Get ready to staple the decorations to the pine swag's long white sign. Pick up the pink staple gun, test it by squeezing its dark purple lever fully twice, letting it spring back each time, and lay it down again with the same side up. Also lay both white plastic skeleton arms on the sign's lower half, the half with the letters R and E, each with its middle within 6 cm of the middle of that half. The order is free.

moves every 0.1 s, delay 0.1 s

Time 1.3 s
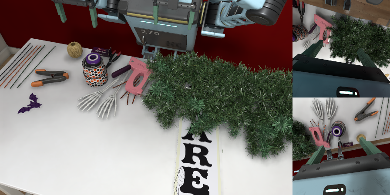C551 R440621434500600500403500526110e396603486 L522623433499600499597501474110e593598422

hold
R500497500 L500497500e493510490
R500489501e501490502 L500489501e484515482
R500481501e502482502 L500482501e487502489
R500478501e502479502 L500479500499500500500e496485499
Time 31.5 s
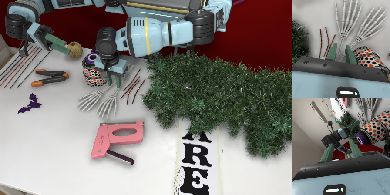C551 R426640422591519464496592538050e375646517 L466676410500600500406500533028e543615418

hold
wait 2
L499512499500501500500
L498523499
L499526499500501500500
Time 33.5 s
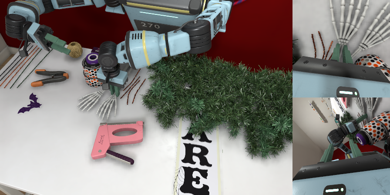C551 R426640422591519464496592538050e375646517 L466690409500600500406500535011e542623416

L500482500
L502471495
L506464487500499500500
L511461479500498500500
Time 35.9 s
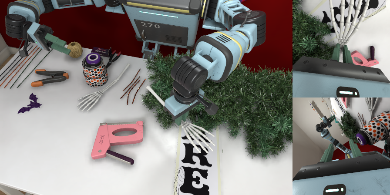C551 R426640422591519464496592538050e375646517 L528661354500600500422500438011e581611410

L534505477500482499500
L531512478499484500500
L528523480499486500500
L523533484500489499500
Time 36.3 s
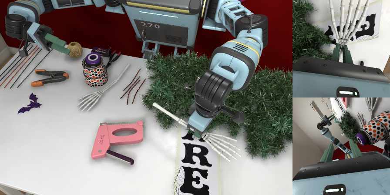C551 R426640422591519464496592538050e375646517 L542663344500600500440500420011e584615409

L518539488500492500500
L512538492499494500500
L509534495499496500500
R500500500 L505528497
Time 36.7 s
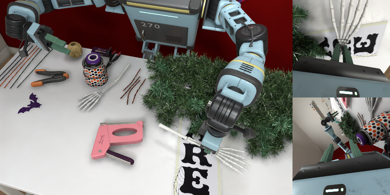C551 R426640422591519464496592538050e375646517 L550679339500600500452500413011e586623407

L502523498
L500514499500500500500
L500506500
L500501500
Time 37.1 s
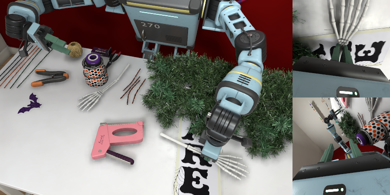C551 R426640422591519464496592538050e375646517 L552689338500600500453500412011e587628407

hold
hold
L500499500500500500516
hold
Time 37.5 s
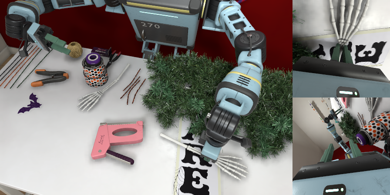C551 R426640422591519464496592538050e375646517 L552689338500600500453500412011e587628407

hold
hold
hold
hold
Re500500499 L500484500e498489501
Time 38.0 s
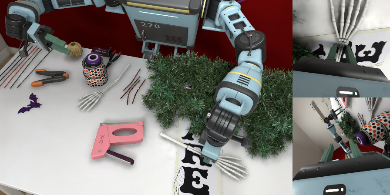C551 R426640422591519464496592538050e375646517 L552689338500600500453500412027e587628407

L500466500
L499454500
L498452501
L494451505500502500500
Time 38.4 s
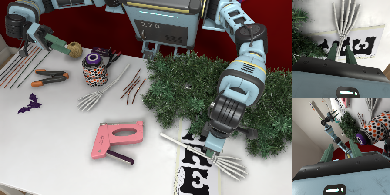C551 R426640422591519464496592538050e375646517 L552674338500600499453500412027e585622408

L487454511500506500500
L477464520501511500500
L467476527501515500500
L462489532500517500500
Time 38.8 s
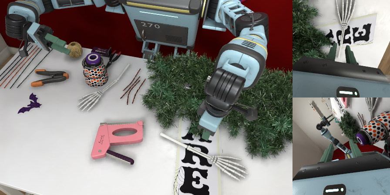C551 R426640422591519464496592538050e375646517 L544657344500600500443500418027e583613410

L460497534500518500500
L460501535501518500500
L459502535501519500503e491492503
L459501534500519501500
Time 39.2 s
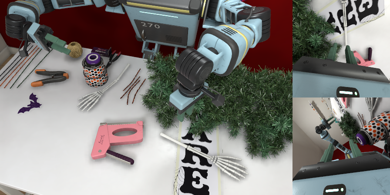C551 R426640422591519464496592538050e375646517 L527655359501600500423500436027e583608411

L460501534500518501500
L460501534501518500500
L460501534501519500500
L459502534501519500500
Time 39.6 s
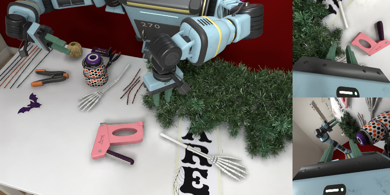C551 R426640422591519464496592538050e375646517 L510656374501600500409500460030e577606412

L459502535500518500500
L460501535500518501500
L460501535500519501500
L461504536501519500500e471498508
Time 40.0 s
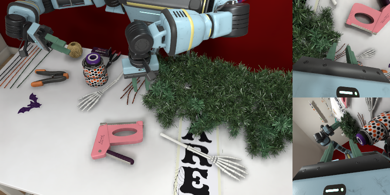C551 R426640422591519464496592538050e375646517 L492656389500600499401500486030e567605414

L463507539501518500500
L469511542500517500500
L474515545500516501500
L482520546500515501500
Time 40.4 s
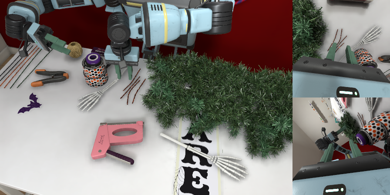C551 R426640422591519464496592538050e375646517 L477660406501600500401501513030e555605417

L487523547500513500500
L490525548501512500500
L491525547501512500500
L493522540500510500500
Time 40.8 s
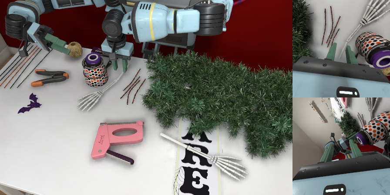C551 R426640422591519464496592538050e375646517 L472670427500600500405500533030e549607418

L495518532500508500500
L498510518
L499503506
L500500500
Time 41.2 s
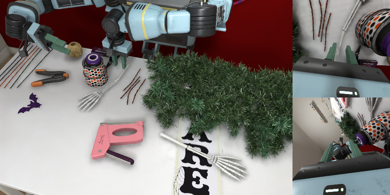C551 R426640422591519464496592538050e375646517 L470677438500600500409501541030e544609419

hold
hold
L501512499
L501523499500501501500
L501525499
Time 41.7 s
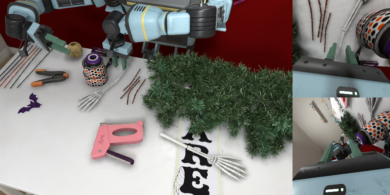C551 R426640422591519464496592538050e375646517 L470680438500600500409500541030e544610419

L501520499
L500518500
L500516501
L500509500
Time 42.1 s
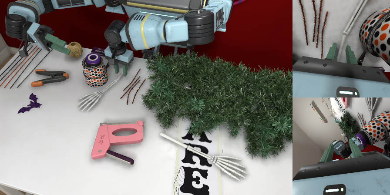C551 R426640422591519464496592538050e375646517 L470689438500600500409500542030e543615418

L500503500
hold
hold
L500500500500500500470
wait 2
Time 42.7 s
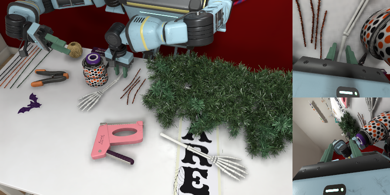C551 R426640422591519464496592538050e375646517 L470690438500600500409500542025e543616418

hold
hold
hold
L500493500
L500481499
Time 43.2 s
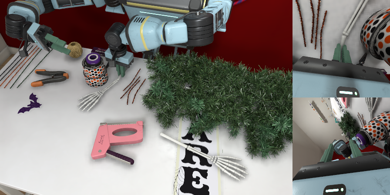C551 R426640422591519464496592538050e375646517 L470690438500600500409500542006e543616418

L501470492500499500500
L504466481e513483500
L507464470501498500500e516485498
L509465463501498500500e517488497
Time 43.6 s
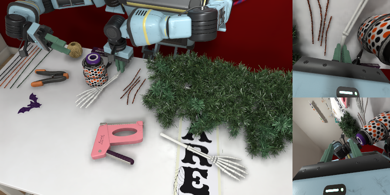C551 R426640422591519464496592538050e375646517 L471679434499600500409500541006e546611418

L511466459500497500500
L512467457499496500500
L513472457499492500500
L517480458500488499500
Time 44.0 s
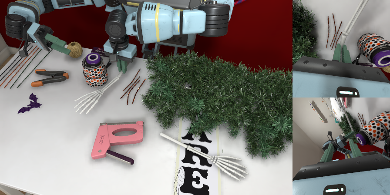C551 R426640422591519464496592538050e375646517 L476664417499600500407499537006e553607417

L519489461500484499500
L519497466500482500500
L519501470499482500500
L519502471499482500500
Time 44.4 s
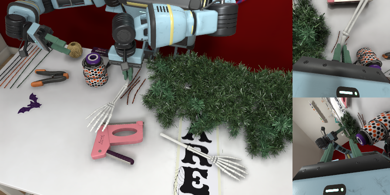C551 R426640422591519464496592538050e375646517 L483659400500600501401500516006e559606415

L519502471500482500500
L519502471500482500500
L519502471500482499500
L519502471499482499500
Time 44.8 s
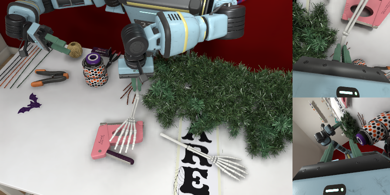C551 R426640422591519464496592538050e375646517 L491659388499600501401499489006e565607413

L518502471499481500500
L519502471500481500500
L519502471500482500500
L519502471499482500500
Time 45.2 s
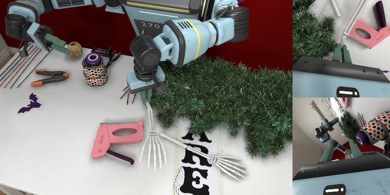C551 R426640422591519464496592538050e375646517 L500660375500600501408500462006e567609412

L519502471499482499500
L519502471500482499500
L518502471500482500500
L518503471499482500500
